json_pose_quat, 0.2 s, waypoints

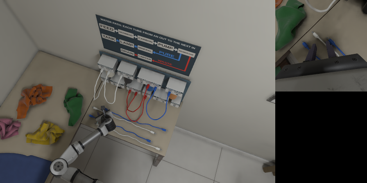R 723 290 51, 49 51 -71, 72 -69 0, 32. Base. Camera 302 -85 1535, 39 10 -91, 24 -97 -1
{"arm": {"position": [0.723, 0.290, 0.051], "rotation": [0.149, -0.850, -0.362, -0.353], "gripper": 0.032}, "base": [0.000, 0.000, 0.000]}

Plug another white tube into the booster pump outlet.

{"arm": {"position": [0.726, 0.294, 0.049], "rotation": [0.148, -0.851, -0.360, -0.353]}}
